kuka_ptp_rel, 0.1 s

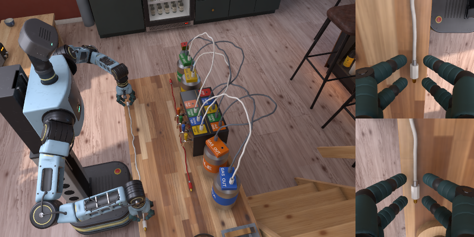R joints -37 58 34 116 65 -95 6, 313 -467 56, 0 2 -100, 100 0 0, 21, tips 18 -18 131, 19 19 131, -19 18 131, -19 -18 130. L joints 19 55 -41 136 55 -102 60, 315 194 55, 0 -1 -100, -100 1 0, 21, tips 18 19 130, 19 -18 130, -19 -18 130, -19 18 130. Torso joints 696. Base. Camera 399 -929 1206, 11 63 -77, 98 -21 -3

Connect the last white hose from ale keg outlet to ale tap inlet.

R: PTP_REL {A1 0.15, A2 -0.22, A3 -1.52, A4 -0.76, A5 -0.79, A6 1.41, A7 -0.18}
R: GRIP(0.7)
R: SET_thumb({thumb_x 0.0, thumb_y 9.8, thumb_z -4.6})
R: SET_index({index_x 0.0, index_y -15.1, index_z -6.6})
R: SET_middle({middle_x 0.0, middle_y -15.1, middle_z -6.6})
R: SET_ring({ring_x 0.0, ring_y 15.1, ring_z -6.6})
L: PTP_REL {A1 -0.81, A2 -0.13, A3 -0.83, A4 -1.18, A5 -1.43, A6 1.52, A7 -0.63}
L: GRIP(0.0)
L: SET_thumb({thumb_x 0.0, thumb_y -10.9, thumb_z -4.6})
L: SET_index({index_x 0.0, index_y 17.5, index_z -7.7})
L: SET_middle({middle_x 0.0, middle_y 16.4, middle_z -6.7})
L: SET_ring({ring_x 0.0, ring_y -17.4, ring_z -7.7})
